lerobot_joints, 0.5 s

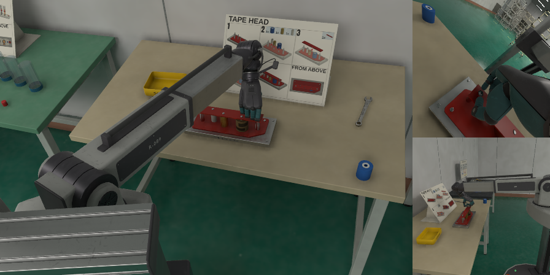R joints 36 83 252 -20 -112 146, 536 -436 82, 4 -3 -100, -100 7 -4, 5, tips 17 30 104, 18 65 105, 7 35 84, -9 31 78, -18 32 70. Torso joints 693. Base. Camera -508 -346 1058, 70 6 -71, -1 -100 -10
{"j1.pos": 35.6, "j2.pos": 83.2, "j3.pos": 252.1, "j4.pos": -19.9, "j5.pos": -112.1, "j6.pos": 146.2, "grip.pos": 6, "thumb_x.pos": 17.2, "thumb_y.pos": 30.1, "thumb_z.pos": 104.2, "index_x.pos": 17.9, "index_y.pos": 65.3, "index_z.pos": 104.8, "middle_x.pos": 6.7, "middle_y.pos": 35.4, "middle_z.pos": 83.9, "ring_x.pos": -8.5, "ring_y.pos": 31.4, "ring_z.pos": 78.0, "little_x.pos": -18.3, "little_y.pos": 32.2, "little_z.pos": 69.6, "t1.pos": 692.5, "forward.pos": 0.0, "left.pos": 0.0, "turn_left.pos": 0.0}

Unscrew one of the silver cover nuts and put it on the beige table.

{"j1.pos": 35.6, "j2.pos": 83.2, "j3.pos": 253.0, "j4.pos": -19.5, "j5.pos": -112.2, "j6.pos": 146.9, "grip.pos": 0, "thumb_x.pos": 17.2, "thumb_y.pos": 35.2, "thumb_z.pos": 104.2, "index_x.pos": 17.9, "index_y.pos": 61.3, "index_z.pos": 104.8, "middle_x.pos": 6.7, "middle_y.pos": 36.3, "middle_z.pos": 86.5, "ring_x.pos": -8.6, "ring_y.pos": 31.3, "ring_z.pos": 77.6, "little_x.pos": -18.3, "little_y.pos": 32.0, "little_z.pos": 71.2, "t1.pos": 692.6, "forward.pos": 0.0, "left.pos": 0.0, "turn_left.pos": 0.0}
